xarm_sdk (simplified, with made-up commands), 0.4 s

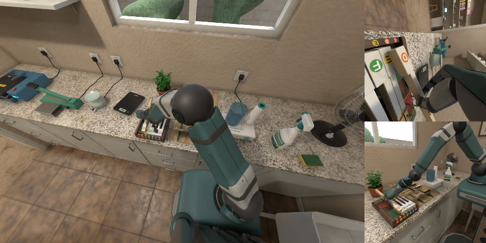R 458 506 104, 65 7 -75, -6 100 3, 1, tips 15 35 124, 16 57 126, 7 44 64. Base. Head 10 56. Camera 10 186 757, 55 10 -83, 17 -98 0
arm.set_servo_cartesian([457.5, 506.3, 104.5, 177.4, 41.0, -178.1])
arm.set_gripper_position(8)
arm.move_thumb(14.7, 34.9, 124.3)
arm.move_index(15.8, 57.3, 125.8)
arm.move_middle(6.8, 44.4, 63.5)
base.move(0.0, 0.0, 0.0)
head.move(10.0, 56.0)

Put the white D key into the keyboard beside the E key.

arm.set_servo_cartesian([459.4, 508.1, 98.6, 177.0, 38.8, -180.0])
arm.set_gripper_position(5)
arm.move_thumb(16.0, 46.3, 120.7)
arm.move_index(17.8, 45.3, 121.7)
arm.move_middle(6.7, 44.3, 63.3)
